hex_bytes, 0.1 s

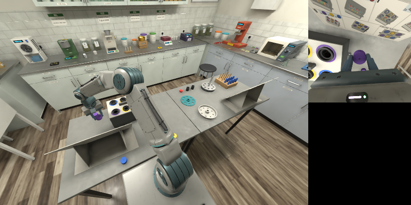R -402 596 452, 0 100 1, -75 0 -67, 40. Base. Camera 1624, 0 71 71, 100 0 0

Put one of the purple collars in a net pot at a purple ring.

8166D97BA7FF81D828B05800800800
